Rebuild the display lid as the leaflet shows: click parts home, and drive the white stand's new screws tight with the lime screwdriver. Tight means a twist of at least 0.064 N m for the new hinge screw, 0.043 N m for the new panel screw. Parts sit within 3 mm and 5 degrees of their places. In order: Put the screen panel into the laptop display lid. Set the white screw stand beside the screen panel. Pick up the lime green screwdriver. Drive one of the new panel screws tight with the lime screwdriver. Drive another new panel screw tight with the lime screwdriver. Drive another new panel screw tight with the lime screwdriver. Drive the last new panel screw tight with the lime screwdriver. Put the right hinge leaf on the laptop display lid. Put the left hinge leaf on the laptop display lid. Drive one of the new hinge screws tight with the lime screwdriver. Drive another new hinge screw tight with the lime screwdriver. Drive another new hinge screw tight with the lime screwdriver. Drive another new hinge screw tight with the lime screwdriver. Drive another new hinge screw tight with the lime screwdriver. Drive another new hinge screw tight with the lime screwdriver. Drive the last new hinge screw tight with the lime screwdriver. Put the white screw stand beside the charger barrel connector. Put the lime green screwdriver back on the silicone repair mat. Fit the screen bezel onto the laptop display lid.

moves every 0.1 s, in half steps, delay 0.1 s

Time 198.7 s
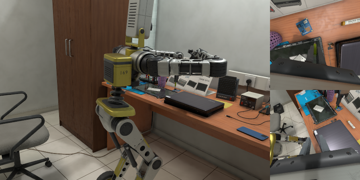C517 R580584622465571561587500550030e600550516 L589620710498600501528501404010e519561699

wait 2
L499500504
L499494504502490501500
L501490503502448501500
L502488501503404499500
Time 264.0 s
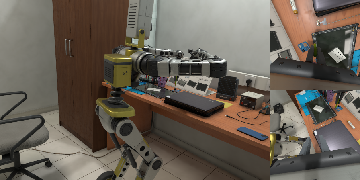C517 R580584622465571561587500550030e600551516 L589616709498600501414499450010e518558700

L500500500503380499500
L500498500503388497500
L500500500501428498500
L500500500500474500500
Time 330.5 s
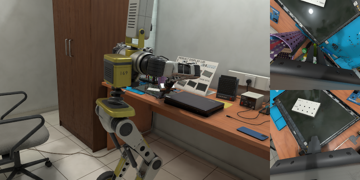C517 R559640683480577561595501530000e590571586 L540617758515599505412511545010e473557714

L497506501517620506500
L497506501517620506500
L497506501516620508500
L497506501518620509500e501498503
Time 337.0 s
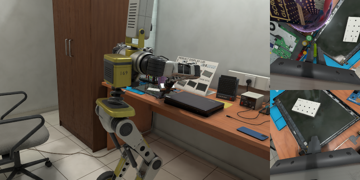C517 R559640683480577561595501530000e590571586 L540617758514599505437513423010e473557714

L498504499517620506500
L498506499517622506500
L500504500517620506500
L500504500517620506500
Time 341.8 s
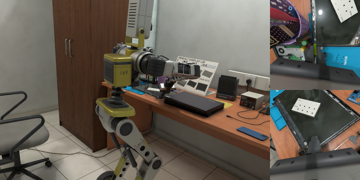C517 R559640683480577561595501530000e590571586 L540616758514599505432514428010e473556714

L501500503483380494500
L500502500482380496500
L500502500482382496500
L499502502483390494500
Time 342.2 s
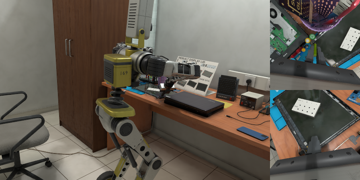C517 R559640683480577561595501530000e590571586 L540617758514599505502505400010e474556714

L499506502489430496500
L500508500496474499500
L502506501
L500504500502508501500
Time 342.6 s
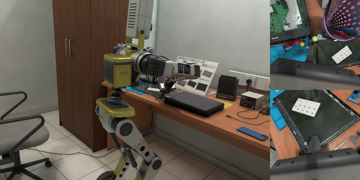C517 R559640683480577561595501530000e590571586 L540617758514599505533500406010e474556714

L500504500508550503500
L500504500513594505500e503496499
L500504500517616506500
L500504500517620506500
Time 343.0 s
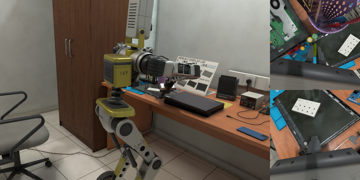C517 R559640683480577561595501530000e590571586 L540617758514599505477508403010e473556714

L500504500517620506500
L500504500517620506500
L500504500517620506500
L498504499517620506500
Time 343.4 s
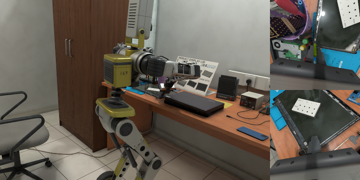C517 R559640683480577561595501530000e590571586 L540617758515599505410515459010e473557714

L498504499517620506500e501498498
L498504499517620506500
L498506499517620506500
L498506499517620506500
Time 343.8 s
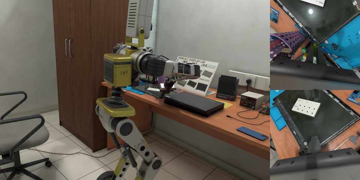C517 R559640683480577561595501530000e589571586 L540617758515599505418510556010e473557714

L498506499517620506500
L497506501516618508500
L499504502516618508500
L497504501516620508500e502496501
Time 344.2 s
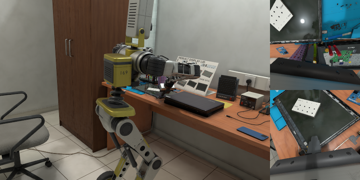C517 R559640683480577561595501530000e589571586 L540617758515599505480498598010e473558714

L497506501517620506500
L497506501517620506500
L499506502517618506500
L499504502519618507500
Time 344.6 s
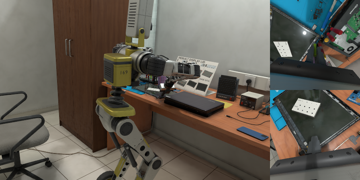C517 R559640683480577561595501530000e589571586 L539617758515599505564487576010e473557714

L499504502519620507500
L499506502517620506500
L499504502516618508500
L499504502518618509500e502496501
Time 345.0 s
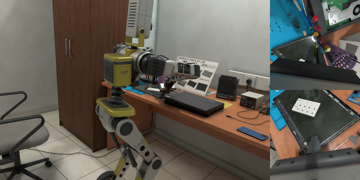C517 R559640683480577561595501530000e589571586 L540617758515599505599485496010e473558714

L499504502519620507500
L499504502517612506500
L499504502511570506500
hold
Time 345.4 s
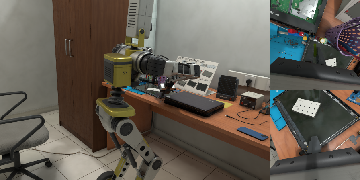C517 R559640683480577561595501530000e589571586 L540617758515599505570493429010e473558714

L499504502502504501500
L499504502500500500500
hold
hold
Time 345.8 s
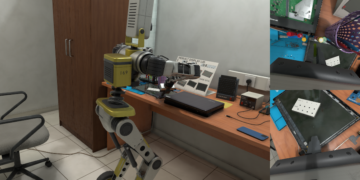C517 R559640683480577561595501530000e589571586 L540617758515599504569493428010e473558714

L499500502500488500500
L499496502496472501500
L500494500492444499500
L503496499489420496500
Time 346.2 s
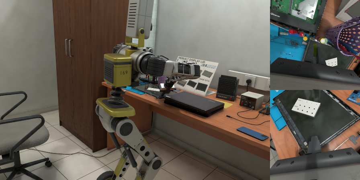C517 R559640683480577561595501530000e589571586 L539617758514599505583491445010e473558714

L500498500487400495500
L499500502483386494500e497494501
L500502500483382494500
L500500500483380494500
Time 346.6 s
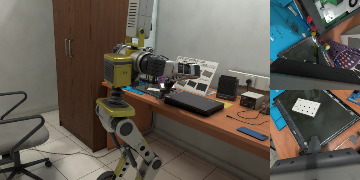C517 R559640683480577561595501530000e589571586 L539617758514599505596485523010e473557714

L498500499483380494500
L500500500483380494500
L500502500483382494500
Re499504502 L500502500483382494500e500494500
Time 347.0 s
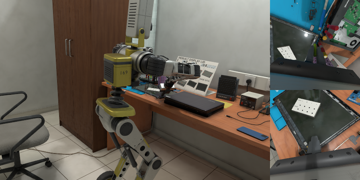C517 R559640683480577561595501530000e589571586 L539617758514599505542490590010e473558714

L500500500483380494500
L503498499483380494500
L501500498483380494500
L500502500482382496500
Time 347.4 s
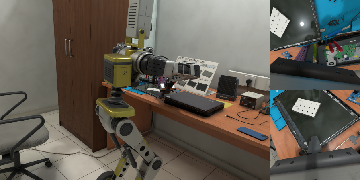C517 R559640683480577561595501530000e590571586 L540617758515599505455502590010e473557714

L499502502482382496500
L502500501483380494500
Re500500500 L502500501483380494500e500492500
L502500501483380494500
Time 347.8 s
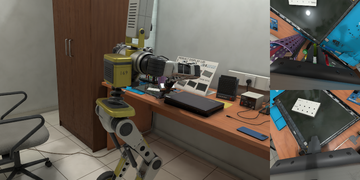C517 R559640683480577561595501530000e590571586 L539617758514599505403513521010e473556714

L502500501483380494500
L500500500483382494500
L500500500483382494500
L500500500483380494500
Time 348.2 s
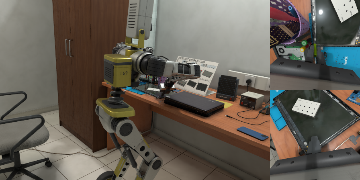C517 R559640683480577561595501530000e590571586 L540617758515599505424515437010e473556714

L499500502481380495500
L499500502481380495500e506496500
L502502501483382494500
L502502501485390495500
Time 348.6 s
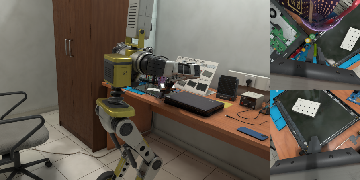C517 R559640683480577561595501530000e590570586 L540617758514599505502504400010e474556714

L499506502491430497500
L500508500496474499500
L500506500
L500504500500508500500
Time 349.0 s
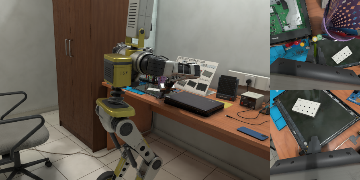C517 R559640683480577561595501530000e589570586 L540617758515599505533500406010e473556714

L500504500508550503500
L500504500513594505500
L500504500517616506500e504498499
L500504500517620506500
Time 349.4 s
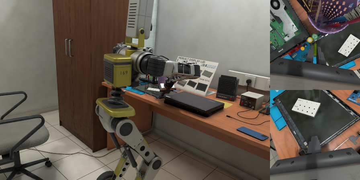C517 R559640683480577561595501530000e589570586 L540617758515599505477508403010e473556714

L501504498517620506500
L501504498517620506500
L498506499519620507500
L498506499517620506500
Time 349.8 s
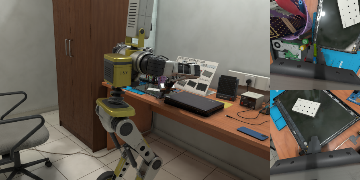C517 R559640683480577561595501530000e589570586 L540617758515599505410516459010e473557714

L498504499516620508500
Re500504500 L498506499516620508500e502496501
L498506499517620506500
L497506501517620506500
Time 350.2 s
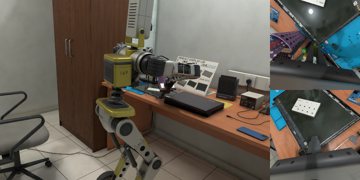C517 R559640683480577561595501530000e590571586 L540617758515599505412511545010e473557714

L497506501518620509500
L497506501518620509500
L497506501519620507500
L497506501517620506500
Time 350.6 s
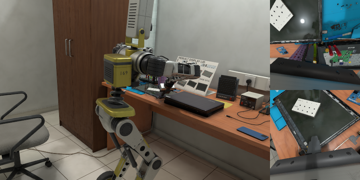C517 R559640683480577561595501530000e590571586 L540617758515599505480498598010e473557714

L497506503516620508500
L497506503518620509500e502498501
L497506503519620507500
L497506503519620507500
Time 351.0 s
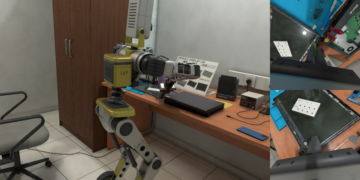C517 R559640683480577561595501530000e589571586 L540617758515599505564486576010e473557714

L499506502518620509500
L499506502518620509500
L499506504517620506500
L499506504517620506500e502498501
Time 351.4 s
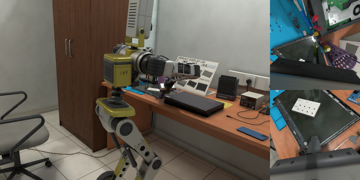C517 R559640683480577561595501530000e589571586 L540617758515599504599485496010e473558714

L499506502519620507500
L499506502519612507500
L499506502511570504500
L499506502503526503500
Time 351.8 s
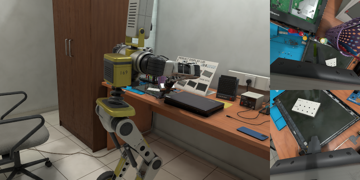C517 R559640683480577561595501530000e589571586 L540617758515599505571493429010e473558714

hold
hold
hold
L499500502
L499494502500492500500
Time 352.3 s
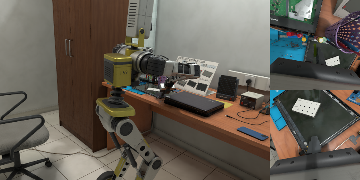C517 R559640683480577561595501530000e589571586 L540617758514599504569493428010e473558714

L500492500494450498500
L500490500487406495500
L500492500483386494500
Re499504502 L500492500483382494500e500492500
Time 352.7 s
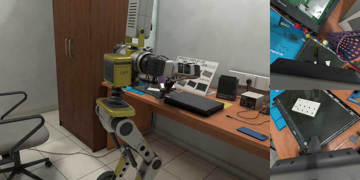C517 R559640683480577561595501530000e589570586 L539616758514599505597487478010e473558714

L500494500483380494500e500490500
L500494500483380494500
L500496500483380494500
L500500500483380494500
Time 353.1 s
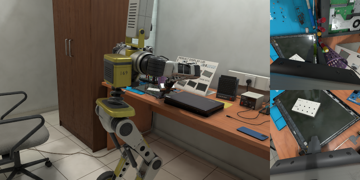C517 R559640683480577561595501530000e590571586 L539614758514599505577486563010e473556714

L500502500483380494500
L500500500483382494500
L500500500483382494500
L500502500483380494500e503494499
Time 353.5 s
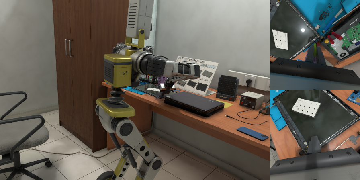C517 R559640683480577561595501530000e590571586 L539614758514599505499495600010e473557714

L500502500481380493500
L502498501483380494500
L500500500482380496500
L503500499483382494500
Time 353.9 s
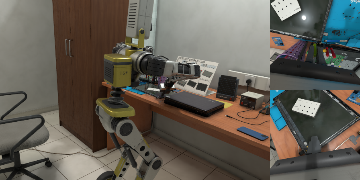C517 R559640683480577561595501530000e590571586 L539614758514599505421508561010e473556714

L502500501483382494500
L500500500483380494500
L500500500482380496500e504494499
L502500501482382496500
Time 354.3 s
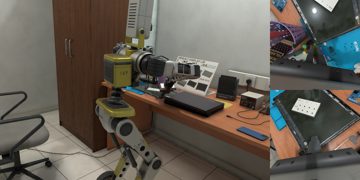C517 R559640683480577561595501530000e590571586 L540614758514599505404515476010e473556714

L501500503483382494500
L500502500483380494500
L500500500483380494500
L500500500483380494500
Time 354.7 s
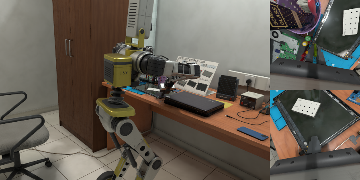C517 R559640683480577561595501530000e589571586 L540614758514599505459510409010e473556714

L499502502483380494500e503492499
L499502502483390494500
L502498501489430496500
L500500500
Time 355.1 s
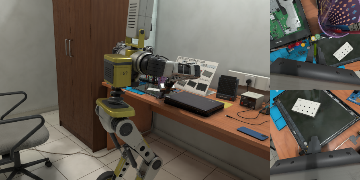C517 R559640683480577561595501530000e590571586 L540614758515599505531500405010e473555714

hold
L500502500500500500500
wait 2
L500508500
L500514500
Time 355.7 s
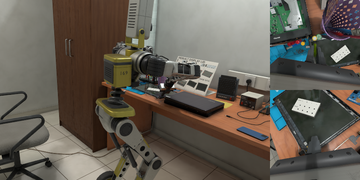C517 R559640683480577561595501530000e590571586 L540614758515599505533500406010e473555714

L500514500
L500510500
L500508500
L500506500
